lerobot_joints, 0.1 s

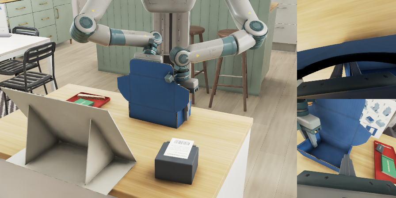R joints 61 17 -122 127 4 -112 122, 464 -80 106, 75 -11 -65, -7 -99 8, 0. L joints 53 24 -80 90 54 -87 45, 574 114 27, 2 7 -100, -34 -94 -7, 24. Torso joints 883. Base. Camera 1872 182 674, -90 -15 -40, -15 99 -2
{"right_j1.pos": 60.9, "right_j2.pos": 16.9, "right_j3.pos": -122.1, "right_j4.pos": 127.3, "right_j5.pos": 4.2, "right_j6.pos": -112.3, "right_j7.pos": 121.5, "right_grip.pos": 0, "left_j1.pos": 53.3, "left_j2.pos": 24.2, "left_j3.pos": -80.3, "left_j4.pos": 90.0, "left_j5.pos": 53.8, "left_j6.pos": -86.7, "left_j7.pos": 44.7, "left_grip.pos": 19, "t1.pos": 883.2, "forward.pos": 0.0, "left.pos": 0.0, "turn_left.pos": 0.0}

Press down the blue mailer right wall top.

{"right_j1.pos": 60.6, "right_j2.pos": 16.8, "right_j3.pos": -122.4, "right_j4.pos": 126.7, "right_j5.pos": 3.8, "right_j6.pos": -112.1, "right_j7.pos": 121.6, "right_grip.pos": 0, "left_j1.pos": 53.3, "left_j2.pos": 24.2, "left_j3.pos": -80.3, "left_j4.pos": 90.0, "left_j5.pos": 53.8, "left_j6.pos": -86.7, "left_j7.pos": 44.7, "left_grip.pos": 19, "t1.pos": 883.1, "forward.pos": 0.0, "left.pos": -0.1, "turn_left.pos": 0.0}
